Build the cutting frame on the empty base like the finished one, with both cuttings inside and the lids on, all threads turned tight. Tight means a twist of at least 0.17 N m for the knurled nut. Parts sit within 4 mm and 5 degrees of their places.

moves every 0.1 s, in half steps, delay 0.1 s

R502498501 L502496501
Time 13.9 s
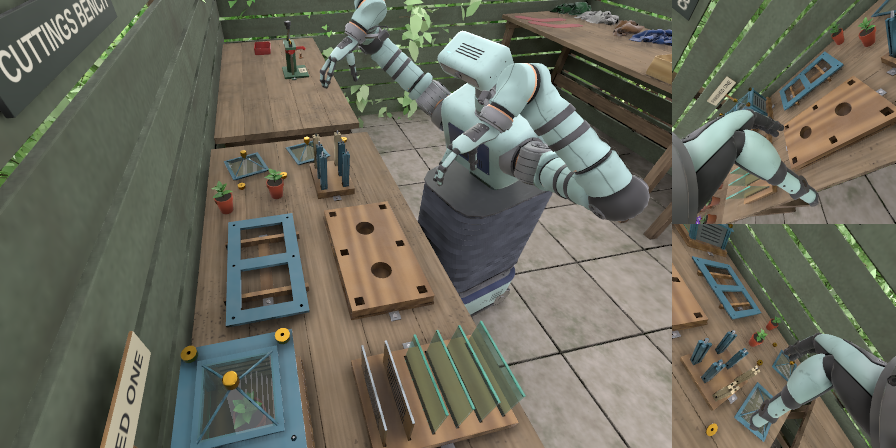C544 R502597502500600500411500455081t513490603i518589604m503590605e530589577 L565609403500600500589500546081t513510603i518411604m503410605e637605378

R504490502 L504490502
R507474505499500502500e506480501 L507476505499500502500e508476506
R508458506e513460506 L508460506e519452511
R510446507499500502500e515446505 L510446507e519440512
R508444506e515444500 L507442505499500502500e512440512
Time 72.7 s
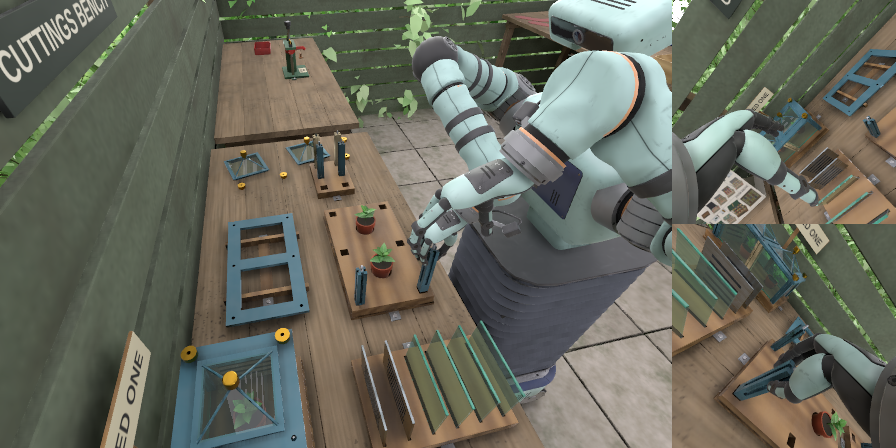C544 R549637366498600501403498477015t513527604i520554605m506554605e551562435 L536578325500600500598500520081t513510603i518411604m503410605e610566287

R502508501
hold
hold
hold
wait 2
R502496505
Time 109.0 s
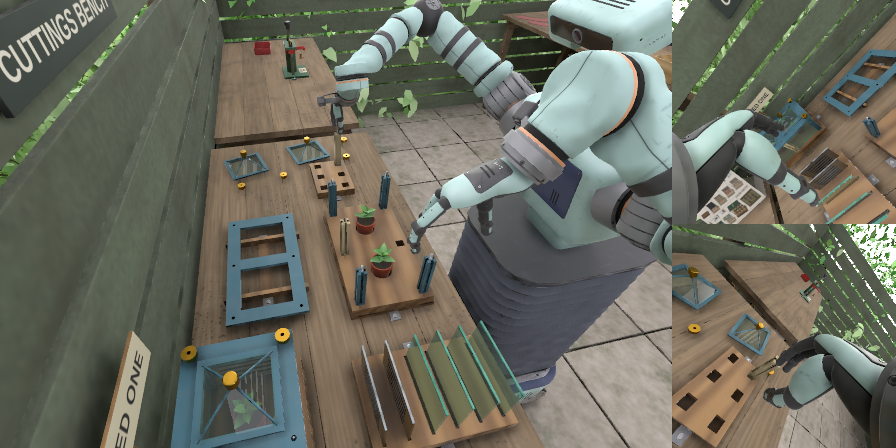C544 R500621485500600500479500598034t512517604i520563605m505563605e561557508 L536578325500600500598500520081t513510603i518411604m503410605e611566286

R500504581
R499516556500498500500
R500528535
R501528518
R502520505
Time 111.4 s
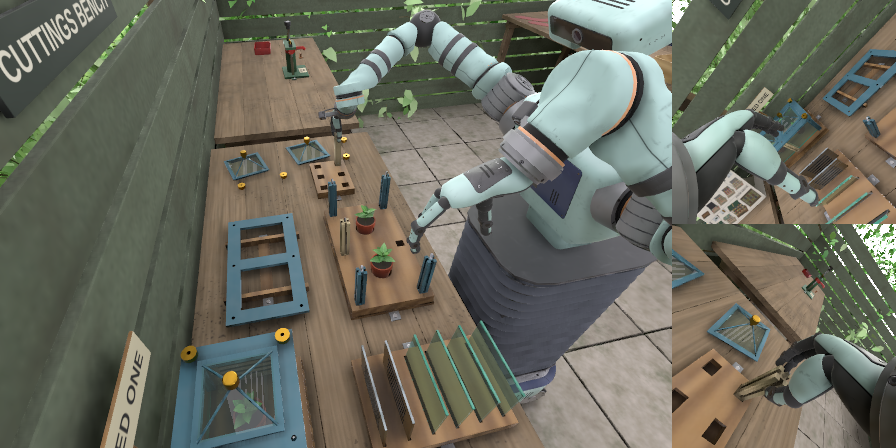C544 R500641498500600501479499598027t513521604i520560605m505561605e560567514 L536578325500600500598500520081t513510603i518411604m503410605e611566287

R503510499t500499501i500499501
Rt500502500i500499500
Rt501508498i500496499m500496499
R504496502t500502500i500496500m500498501
Rt500503500i500496500m500496500
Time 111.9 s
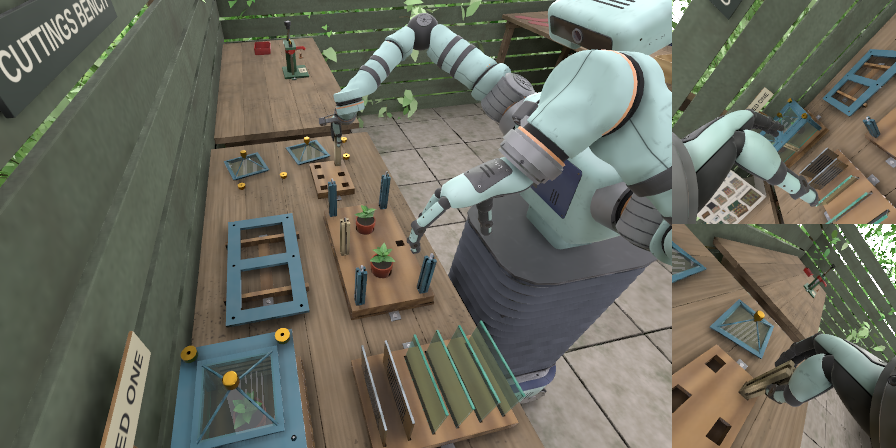C544 R500644498500600501479499598019t513525603i520556605m505557605e560567514 L536578325500600500598500520081t513510603i518411604m503410605e611566287

Ri500496500m500496501
Rt500503500i500495500m500495500
Rt500498500i501500500m500495500
Rt500504499i500498499m500499499
Rt501510497i499496498m500498498
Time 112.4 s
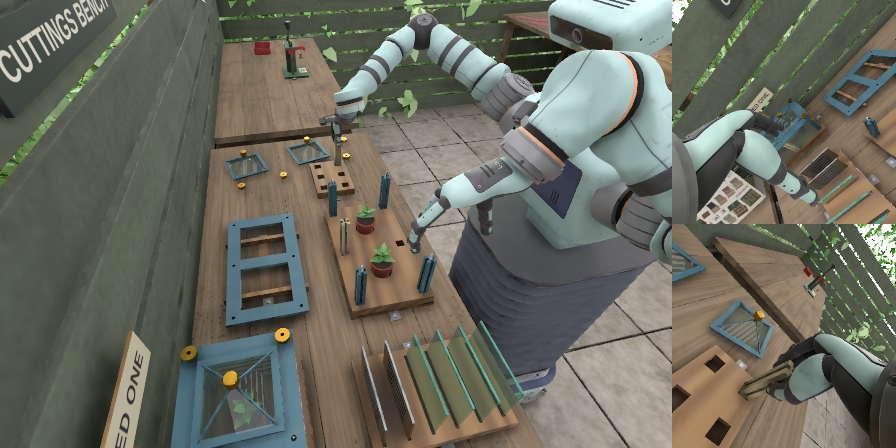C544 R500644498500600501479499598018t513523604i520553606m505553606e560567514 L536578325500600500598500520081t513510603i518411604m503410605e611566287

Rt501515496i499494498m500497498
Rt501513496m500496498
Rt501512497m500495498
hold
hold
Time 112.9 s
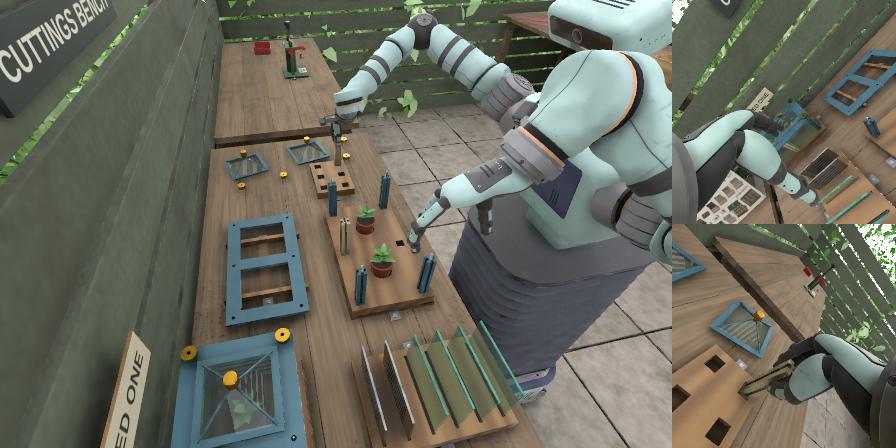C544 R500644498500600501479499598015t513526604i520553605m505554605e560567514 L536578325500600500598500520081t513510603i518411604m503410605e611566287

R502474501
R503450499500498500500
R503434497500490500500
R505424493500480500500
R509412484500472500500
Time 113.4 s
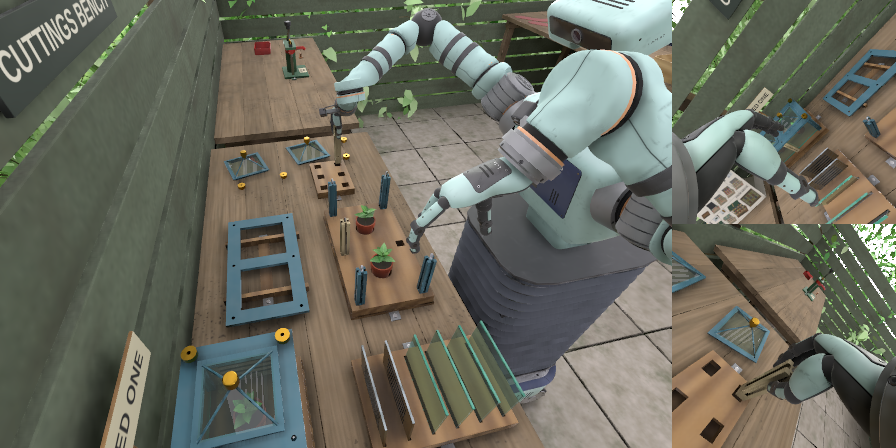C544 R500633498500600500474500597015t513526604i520553605m505554605e565563516 L536578325500600500598500520081t513510603i518411604m503410605e611566287

R515404471500470500500
R522406455500468500500
R527416438500466500500
R533432423501466498500
R537446414501468498500
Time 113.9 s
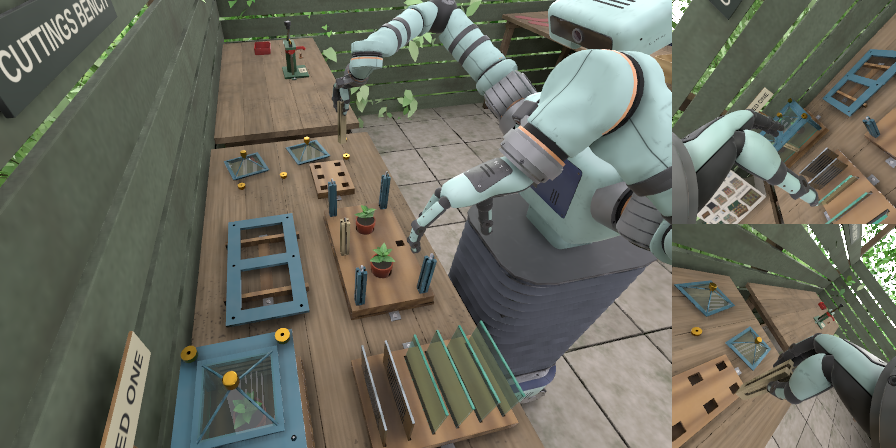C544 R505610486499600500446500584015t513526604i520553605m505554605e572555517 L536578325500600500598500520081t513510603i518411604m503410605e610566287

R540462408500468500500
R544474404500466500500
R545482402498466499500
R545490402498468499500
R544492399498468499500
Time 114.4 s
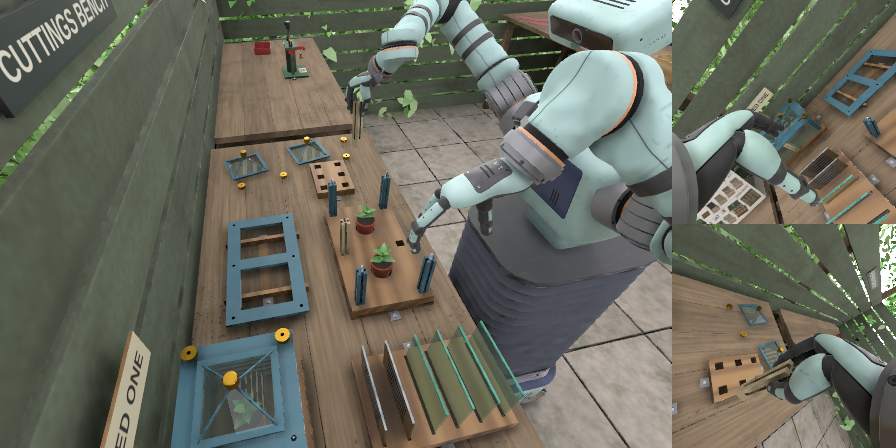C544 R516602460499600501422499563015t513526604i520553605m505554605e570549509 L536578325500600500598500520081t513510603i518411604m503410605e610566287

R544492399499466497500
R543494401499466497500
R543496401498466499500
R546500400498466499500
R545508402498466499500e477486433
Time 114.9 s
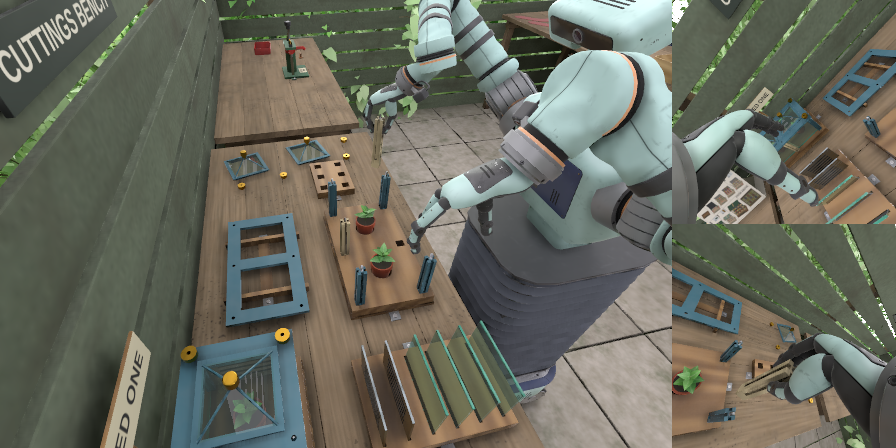C544 R529601429499600502405499531015t513526604i520553605m505554605e564543494 L536578325500600500598500520081t513510603i518411604m503410605e610566287

R541522405496468498500
R540536408496468498500
R535556419498466499500
R530574435498466499500
R522580455497468497500
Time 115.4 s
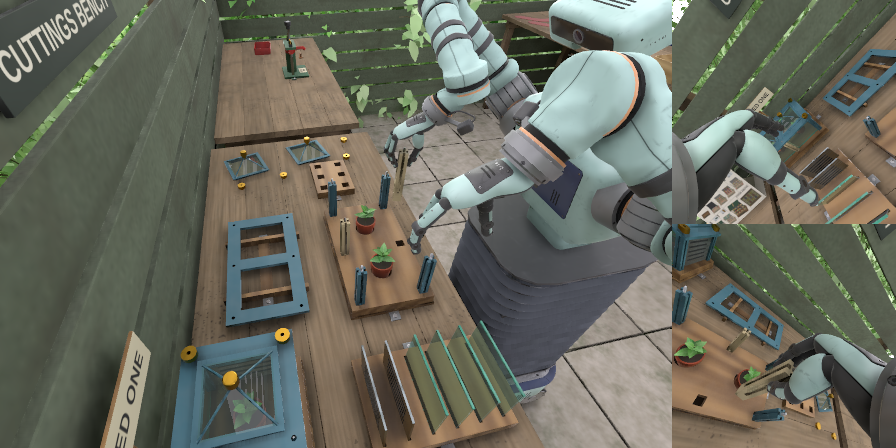C544 R538614406499600502400499500015t513526604i520553605m505554605e556544476 L536578325500600500598500520081t513510603i518411604m503410605e610566287

R515580471497472497500
R510572487498478499500
R506558496498482499500
R503540499498488499500
R502526501498494499500
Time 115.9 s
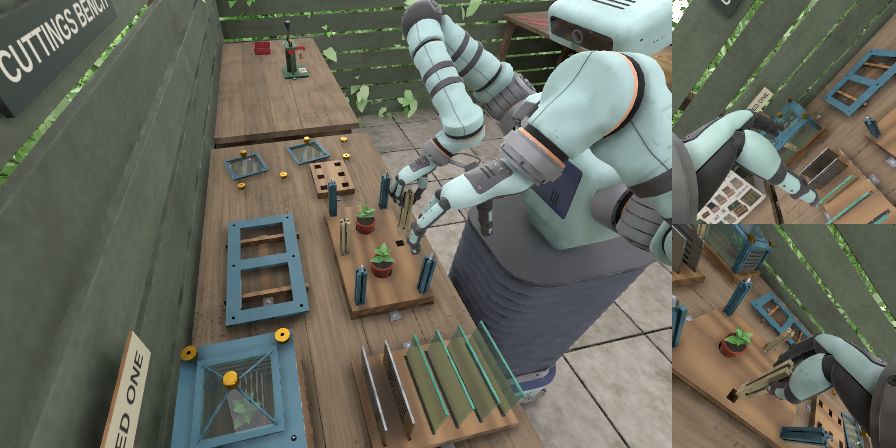C544 R540631402500600501402500481015t513526604i520553605m505554605e548554471 L536578325500600500598500520081t513510603i518411604m503410605e611566287

R503512503
hold
hold
R502496501
R502498501
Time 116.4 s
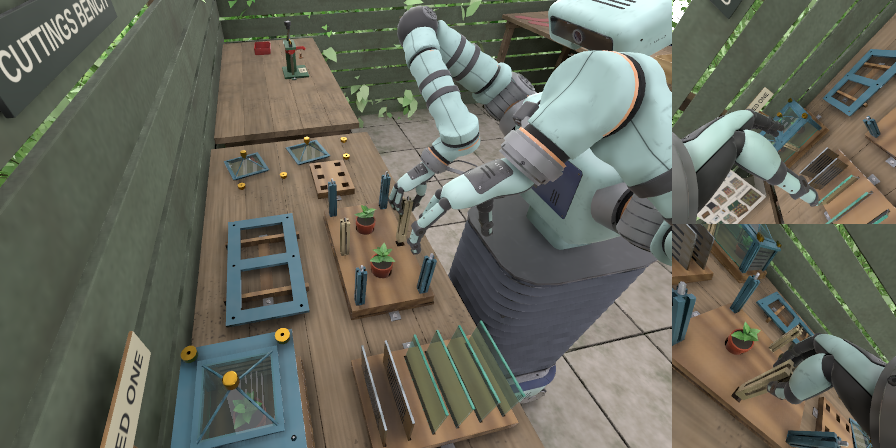C544 R540633402500600500402500480015t513526604i520553605m505554605e547555471 L536578325500600500598500520081t513510603i518411604m503410605e611566287

R503502503498500499500
R504508506497502501500
R502514505497502501500
R501518503
R501518503
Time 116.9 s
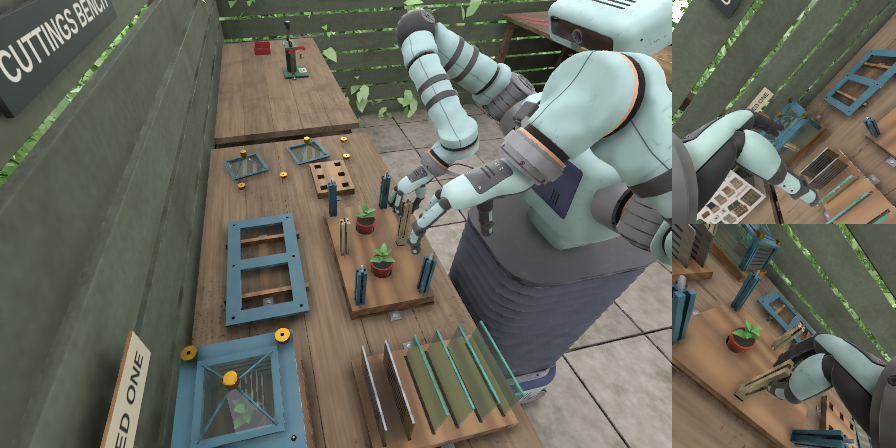C544 R541638402500600499402500480015t513526604i520553605m505554605e546557470 L536578325500600500598500520081t513510603i518411604m503410605e611566287

R504516502
R504508502
hold
hold
Rt502512496
hold
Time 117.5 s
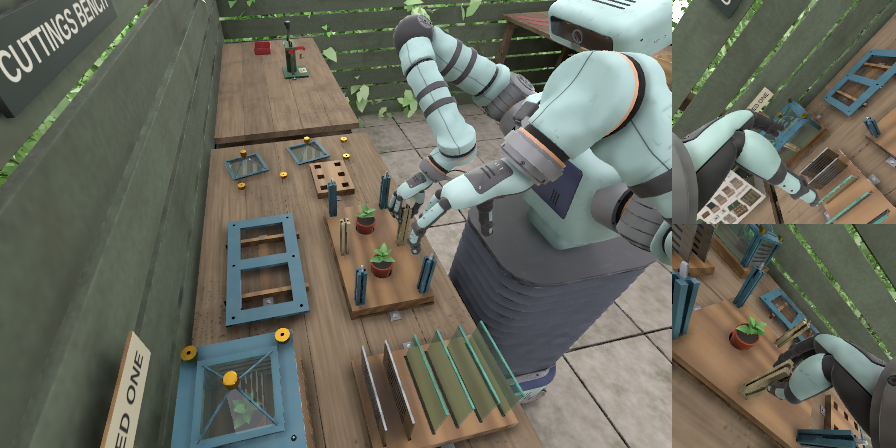C544 R541640402500600499402500480015t513526604i520553605m505554605e545558469 L536578325500600500598500520081t513510603i518411604m503410605e611566287

R501496503
R500496504
hold
hold
hold
R502508501
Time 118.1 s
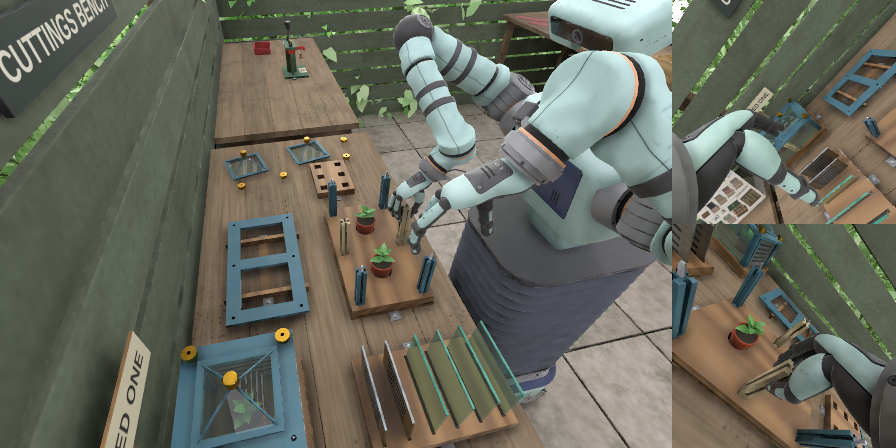C544 R541640403500600499402500480015t513526604i521553605m505554605e545558470 L536578325500600500598500520081t513510603i518411604m503410605e611566287

R502516501
R501516503
R501510503t501509498i499495499m500496499
Rt500503500i500498500m500499500
R504496502t500499500i500501500m500501500
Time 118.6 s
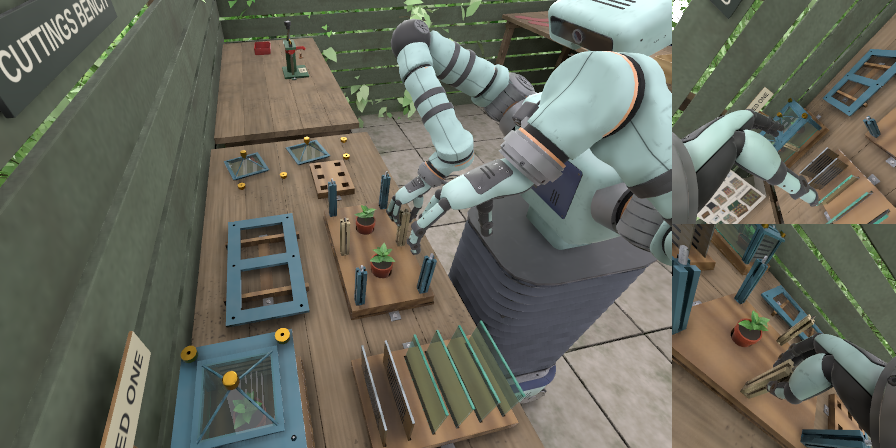C544 R540643402500600499402500480016t513526604i521554605m505554605e544561468 L536578325500600500598500520081t513510603i518411604m503410605e611566287

R504494502t500499500m500501500
R501488503t500499500i500502500m500502500
R501468503t500498500i500503500m500503500
R501446503t500496500i500504500m500504500
R501424507500506500500
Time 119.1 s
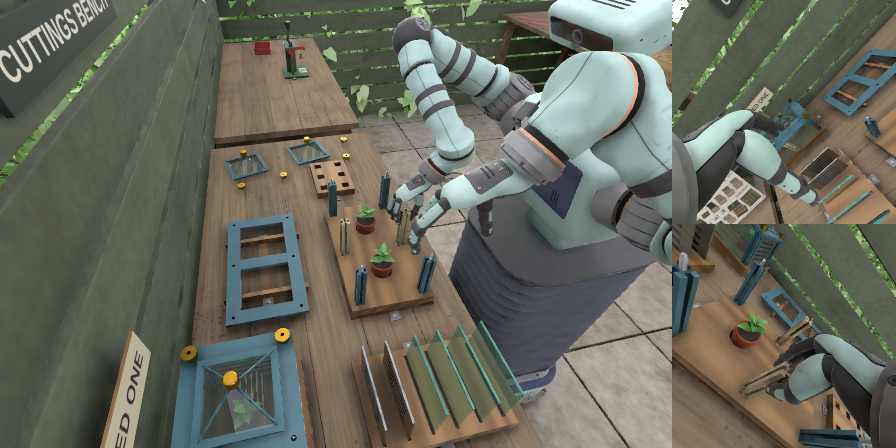C544 R541639402500600499402500480021t513523604i521557605m506557605e546557471 L536578325500600500598500520081t513510603i518411604m503410605e611566287

R497414516500512500500i500502500
R485424546500518500500t500498500
R472442575500524500500i499501500
R465458592500526500500m500501500
R462468597503524499500t500499500
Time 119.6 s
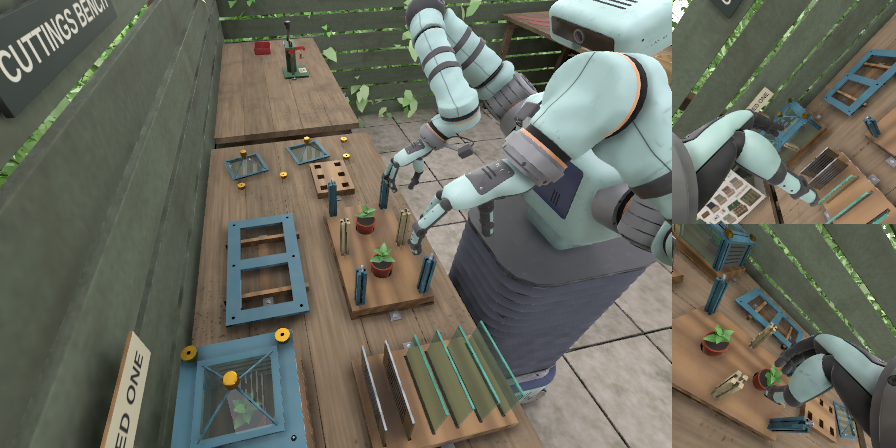C544 R536620414500600498400500496028t513519604i520560605m506559605e555549488 L536578325500600500598500520081t513510603i518411604m503410605e610566287

R463470600503524499500
R464470598502526501500
R464470598502526501500
R462470597502526501500
R462470597502526501500
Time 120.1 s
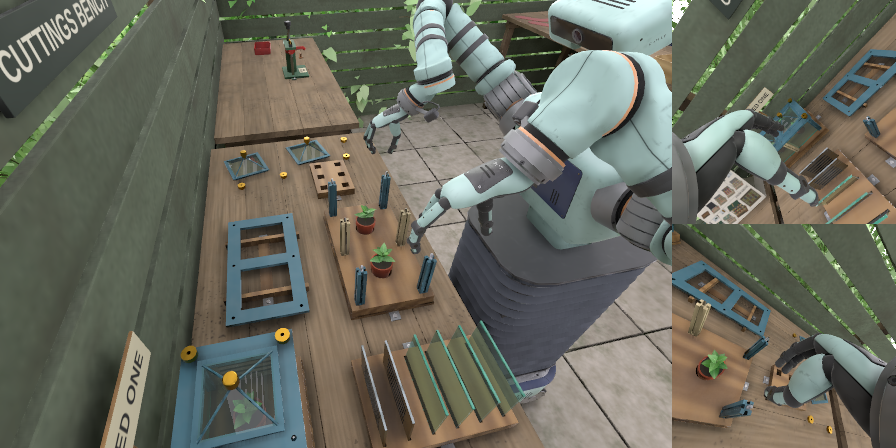C544 R525612441500600499402501519029t513519604i520560605m506560605e567552510 L536578325500600500598500520081t513510603i518411604m503410605e611566287

R461470599502526501500
R461472599502524501500
R462470597502524501500
R467472590504524502500e526510525
R470476579504522502500
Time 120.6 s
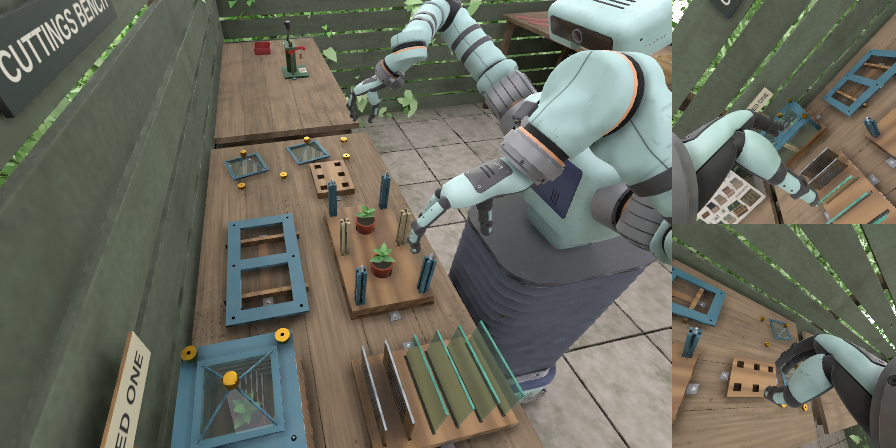C544 R515604467500600498409501541029t513519604i520560605m506560605e577558523 L536578325500600500598500520081t513510603i518411604m503410605e611566287

R476480566502518501500
R481482553502514501500
R486486537502510501500
R491490525502506501500
R497494512
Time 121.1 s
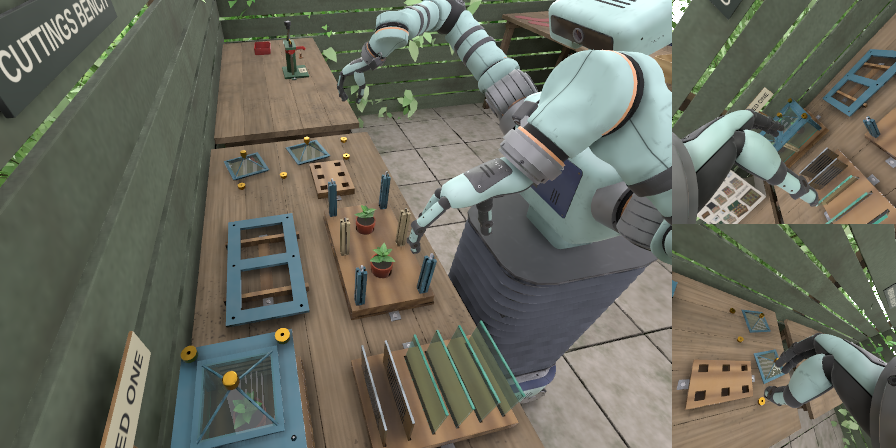C544 R509600482500600499415501553029t513519604i520560605m506560605e580560525 L536578325500600500598500520081t513510603i518411604m503410605e610566287

R501496503502502501500
hold
hold
hold
hold
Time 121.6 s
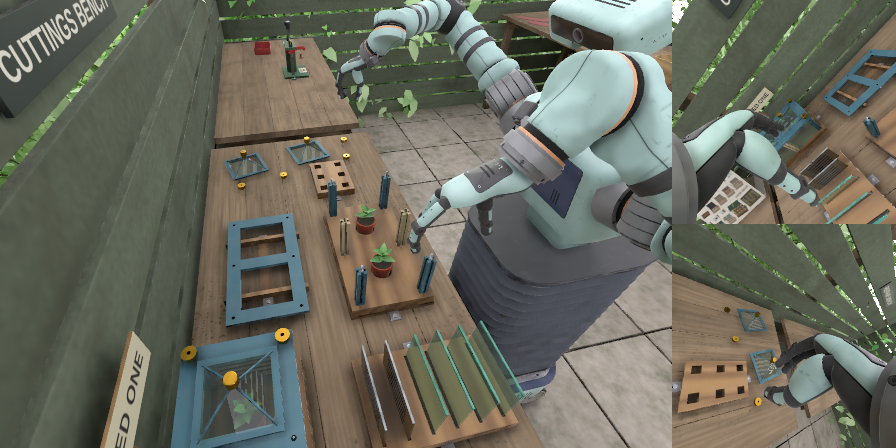C544 R508600483500600500416500554029t513519604i520560605m506560605e580560525 L536578325500600500598500520081t513510603i518411604m503410605e610566287

R503496497
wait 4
Li501500500
Lm501500500
Li502500500
Lm502500500
hold
hold
hold
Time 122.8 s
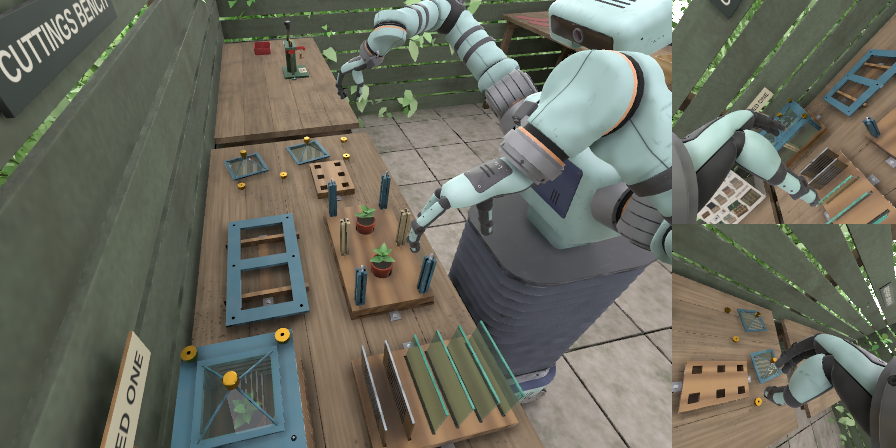C544 R509600482500600500416500554029t513519604i520560605m506560605e580560525 L536578325500600500598500520081t513510603i520411604m506410605e611566287

hold
L487510485t500495501i500508501m500506500
L472526470t500489501i500514501m500511500
L458540456t500488501i500513500m500512500
L449550447t500488500i500511500m500512500
L447562446t500489500i500512500m500512500
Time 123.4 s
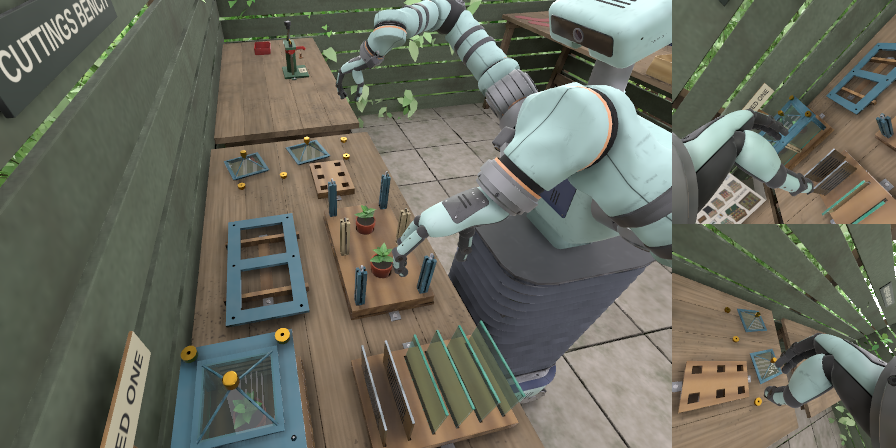C544 R509600482500600500416500554029t513519604i520560605m506560605e580560525 L527586316500600500598500520060t513498605i520427605m506424605e608572285

L453572451t500488500i500512500m500512500
L462584462t500488500i500512500m500512500
L473592471t500489500m500512500
L483598479t500490500i500505500m500505500
L489600486t500497500i500504500m500505500
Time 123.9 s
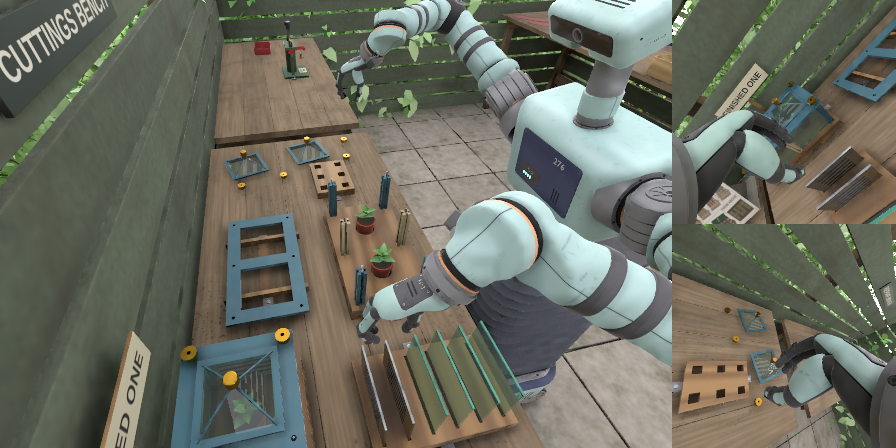C544 R509600482500600500416500554029t513519604i520560605m506560605e580560525 L516614306500600500598500521026t513480605i520442605m505441605e607583283

L494594493t500496500m500504500
L499584497t500496499i500503499m500503499
L502568501t501486496i499507498m500507497
L502552501t500499500i500499500m500501500
L503536499i500498501m500499501
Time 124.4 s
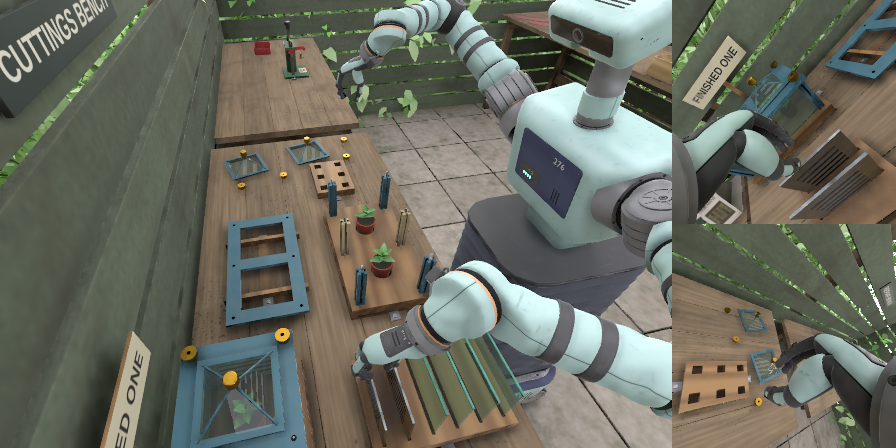C544 R509600482500600500416500554029t513519604i520560605m506560605e580560525 L515633305500600500598500520012t513471603i519448604m505447604e607592281

L502524501
L502510501
L502500501
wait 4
L504494500
L504492500
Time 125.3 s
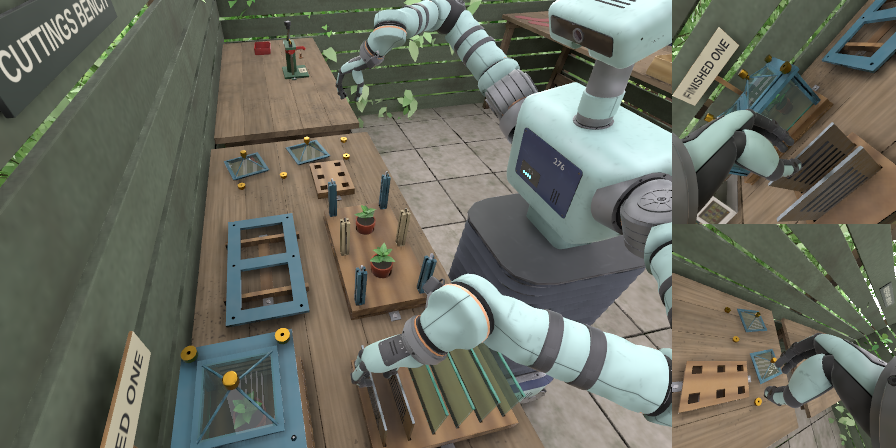C544 R509600482500600500416500554029t513519604i520560605m506560605e580560525 L515637305500600500598500520020t513477604i520444605m505445605e608593281

hold
L502496501
hold
L502498501
L496510498
L492522494
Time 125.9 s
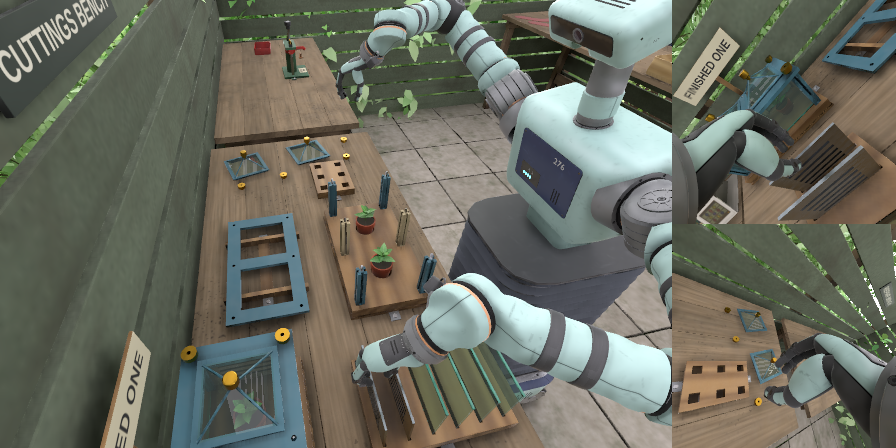C544 R509600482500600500416500554029t513519604i520560605m506560605e580560525 L515637305500600500598500520020t513477605i520444605m505445605e607594281

L493532495
L499540497t500497500i500503500m500502500
L504542500t500496499i500502499
L506538502t500498500i500502500
L506530502t500498500i500502500
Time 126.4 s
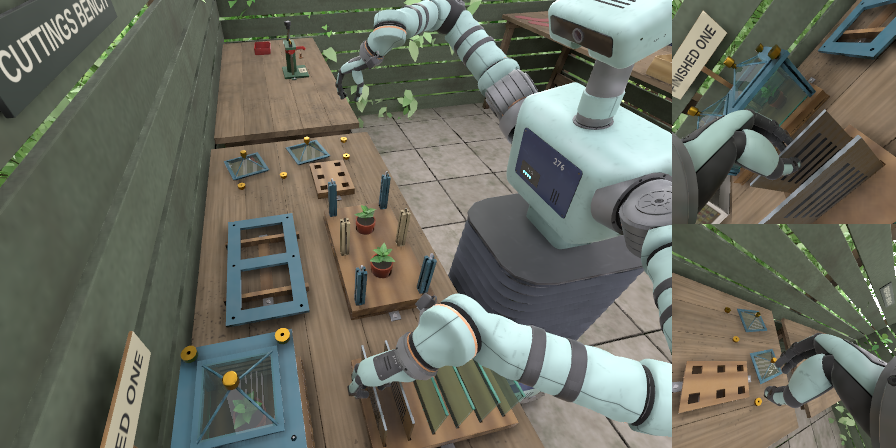C544 R509600482500600500416500554029t513519604i520560605m506560605e580560525 L514648304500600500598500520015t513474604i520447605m505446605e606599281

L508524501t500494499i500503500m500502499
L506512501t500499500i500501500m500501500
Lt500502500i500499500
hold
Lt500499500i500502500m500502500
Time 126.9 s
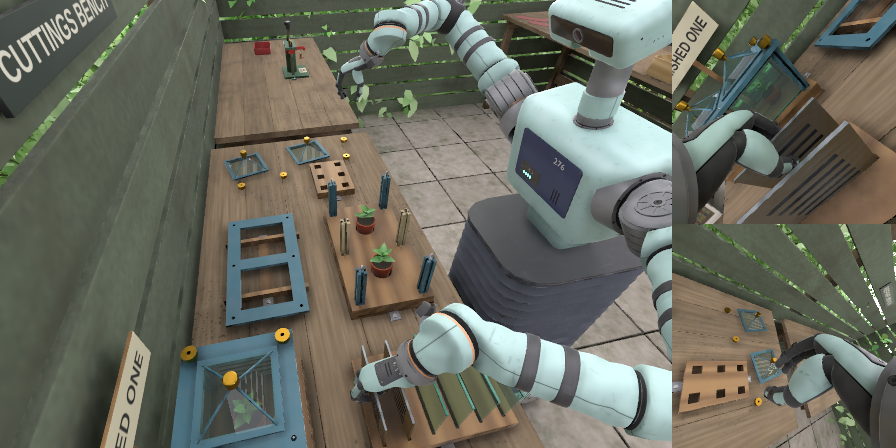C544 R509600482500600500416500554029t513519604i520560605m506560605e580560525 L515652304500600500598500520013t513473604i520448605m505447605e607600281

Lt500496500i500505500m500505500
hold
Lt500496500i500505500m500505500
Lt500497500i500505500m500505500
Lt500497500i500505500m500505500
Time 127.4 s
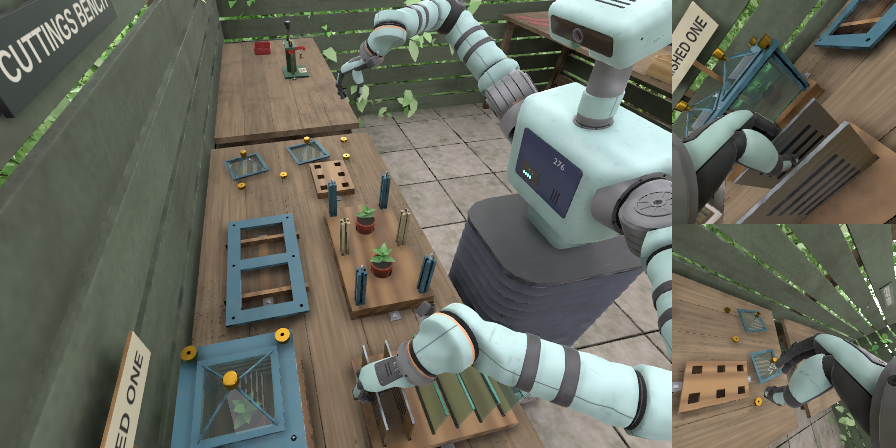C544 R509600482500600500416500554029t513519604i520560605m506560605e580560525 L515652304500600500598500520002t513469604i520454606m506454605e607600281

Lt500501500i500503500m500501500
Lt500496499i500502499m500501499
L502498501t501493497i499502498m500501498
hold
Lt501492498i499503499m499503499
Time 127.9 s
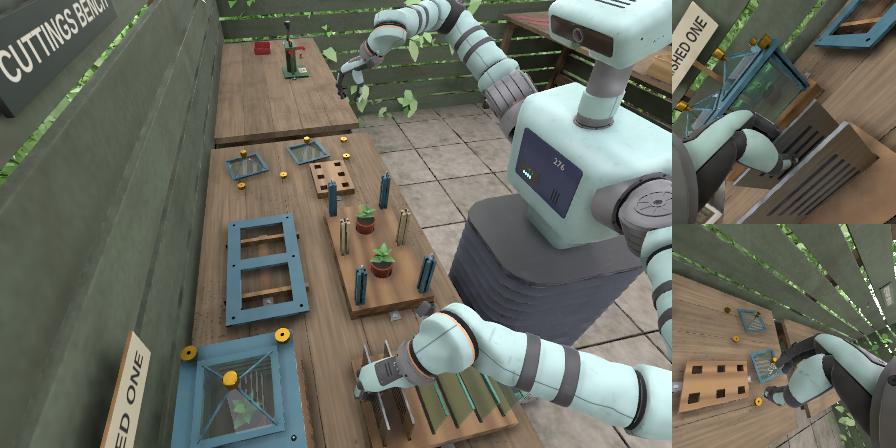C544 R509600482500600500416500554029t513519604i520560605m506560605e580560525 L515652304500600500598500520001t513468604i520455605m506455605e607600281

Lt500494499m499504499
Li499504499
L502494501
L502476501
L502454501
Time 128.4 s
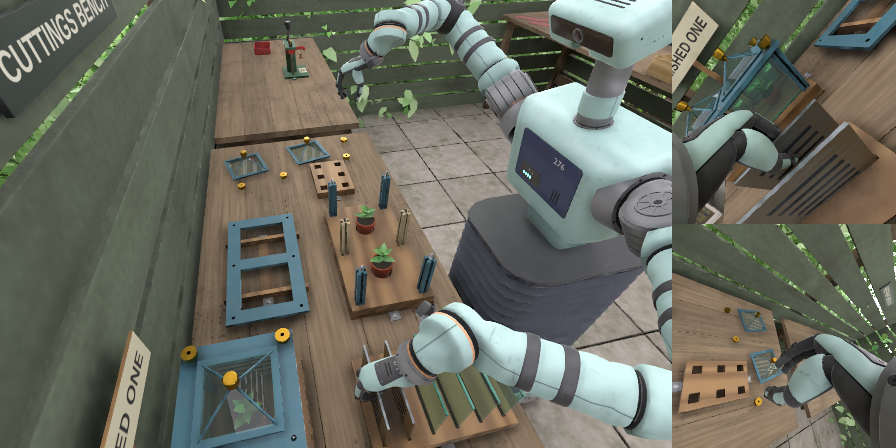C544 R509600482500600500416500554029t513519604i520560605m506560605e580560525 L515650304500600500598500521000t513468605i520455605m505455605e607599281

L503438503498506499500
L502426505498516499500
L501412513499522502500
L502404525501526503500e496462505
L503404543500530500500
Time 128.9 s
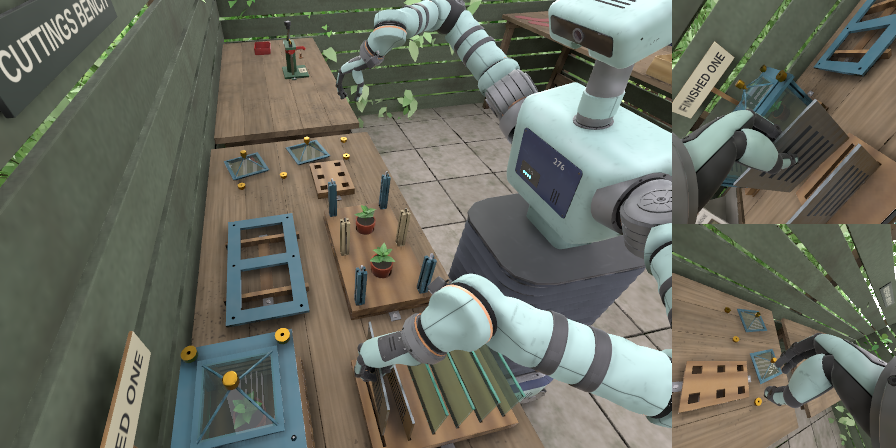C544 R509600482500600500416500554029t513519604i520560605m506560605e580560525 L515627309499600499600501502000t513468605i520455605m505455605e608591281

L502410562500532500500
L501424579500532500500
L500440590500530500500
L501456598502530501500
L502468606502532501500
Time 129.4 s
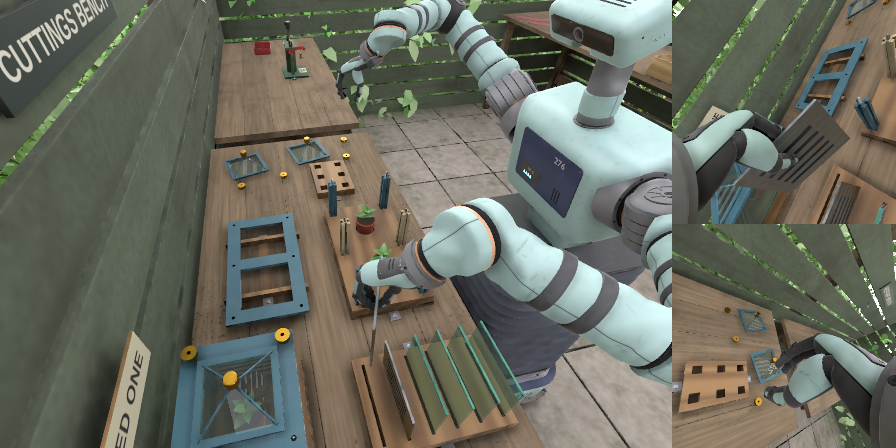C544 R508600482500600500416500554029t513519604i520560605m506560605e580560525 L515612330499600499597501475000t513468605i520455605m505455605e599585286

L501478607502532501500
L501486607502530501500
L503490608500530500500
L503490608500532500500
L501490607502532501500
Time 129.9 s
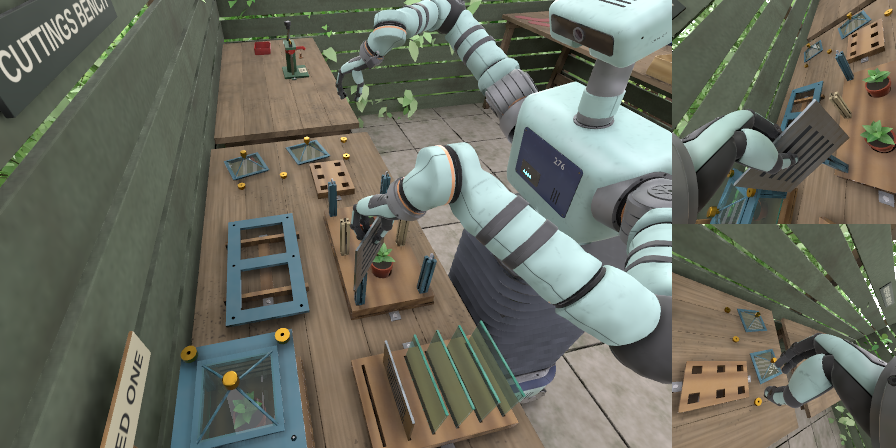C544 R508600482500600500416500554029t513519604i520560605m506560605e580560525 L515608360499600500585501447000t513468605i520455605m505455605e584585297

L502490606502530501500
L504488606502530501500
L503490608502532501500t501493498m500503499
L501490607502532501500
L502490606501530503500
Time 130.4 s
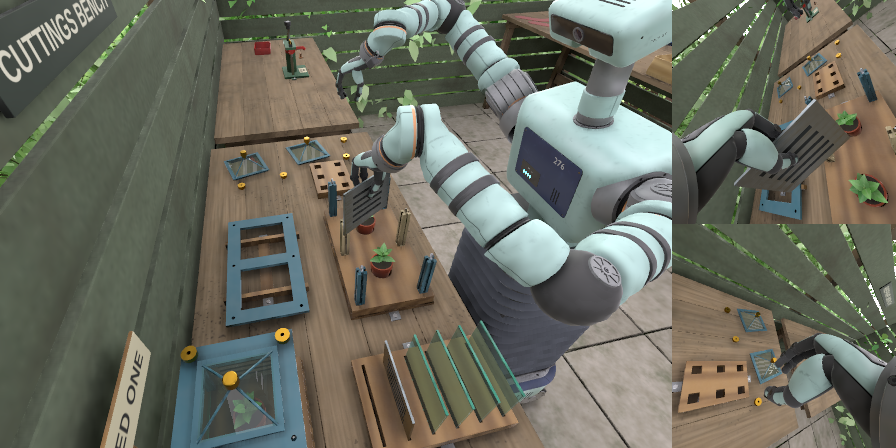C544 R508600482500600500416500554029t513519604i520560605m506560605e580560525 L514606390499600501565501424000t513468605i520455605m505455606e570585315

L504490606501530503500
L504490606502532501500
L502490606502532501500
L501490603504530502500
L502500595504528502500
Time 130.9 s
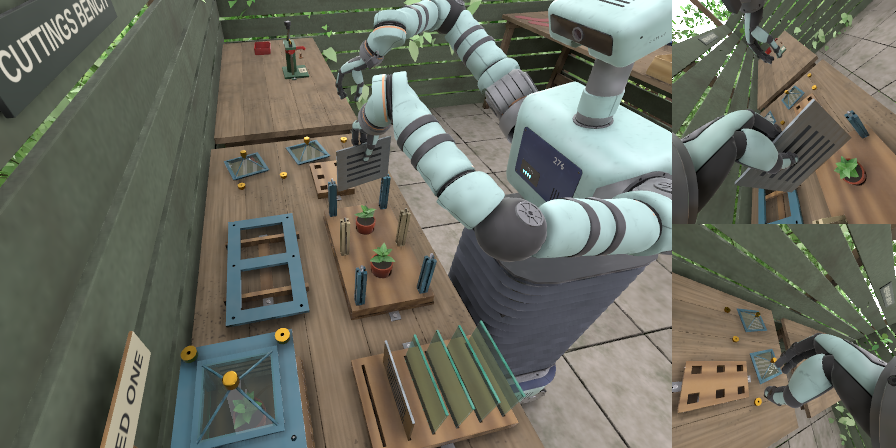C544 R508600483500600500416500554029t513519604i520560605m506560605e580560525 L514605421499600502539502408000t513468605i520455605m505455606e561585341

L503514584502526501500
L503528558501520503500
L502538531501516503500
L502534512502512501500
L502522501502506501500
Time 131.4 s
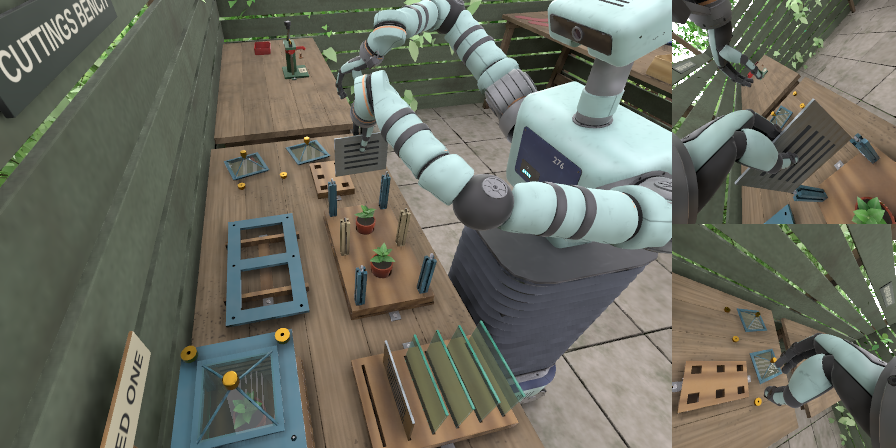C544 R508600482500600500416500554029t513519604i520560605m506560605e580560525 L514613435499600502521503402000t513468605i520455605m505455606e560591355

L503510497
hold
L503496497
hold
hold
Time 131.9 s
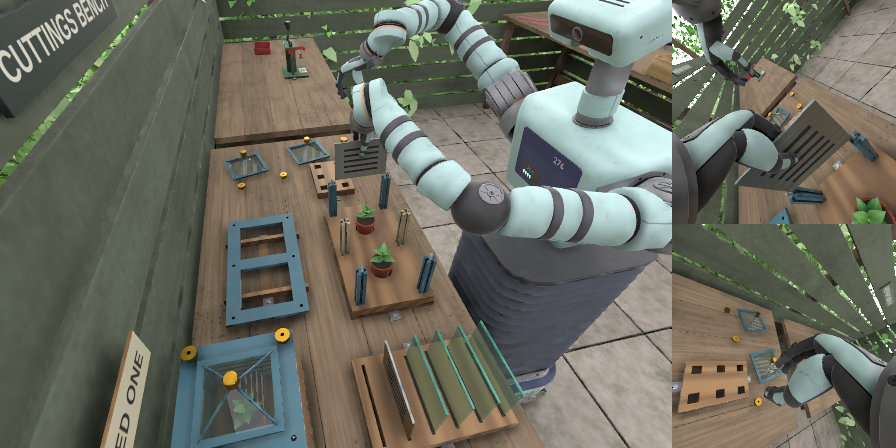C544 R509600483500600500416500554029t513519604i520560605m506560605e580560525 L514615435499600503521503402000t513468605i520455605m505455606e559592355

hold
hold
L504496495
hold
hold
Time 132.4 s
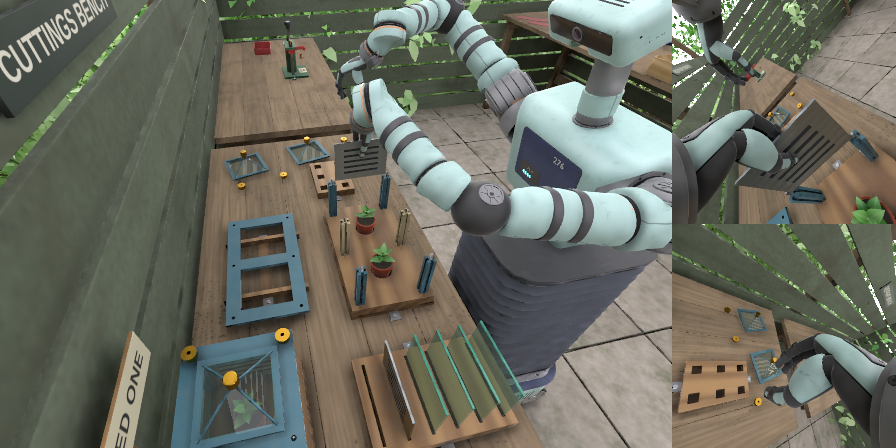C544 R508600482500600500416500554029t513519604i520560605m506560605e580560525 L514615435499600503521503402000t513468605i520455605m505455606e559592354

L503496497
hold
hold
L503498499502500501500
L502504501
L503512499501500503500
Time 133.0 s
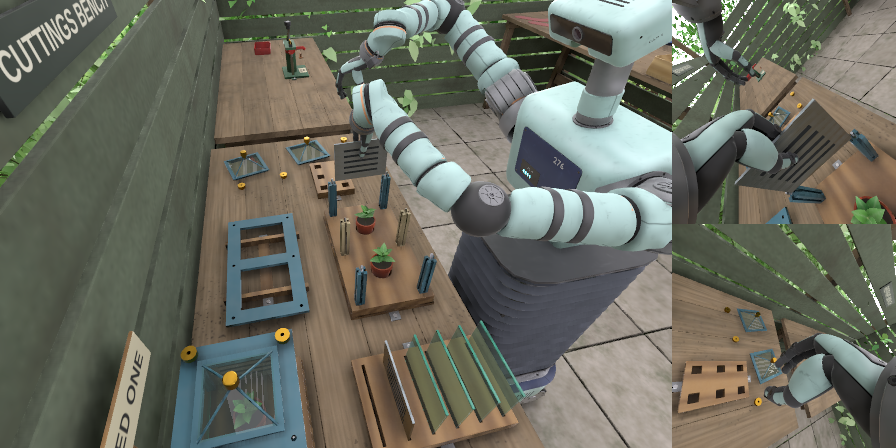C544 R508600482500600500416500554029t513519604i520560605m506560605e580560525 L514616435499600504521504402000t513468605i520455605m505455606e559593354

L503516497
L503514497
L503512499
hold
hold
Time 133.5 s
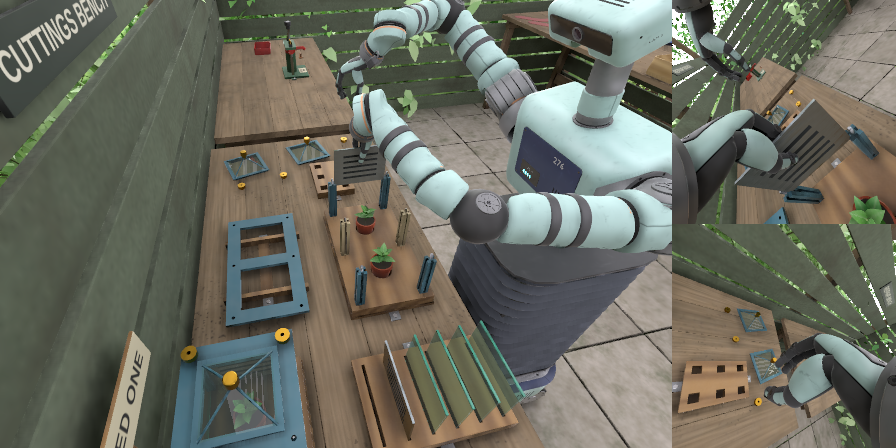C544 R508600482500600500416500554029t513519604i520560605m506560605e580560525 L514620435498600504521504402000t513468605i520455605m505455606e559596353

hold
Lt500493497i500503499
L503498497
L503512497
L503530497
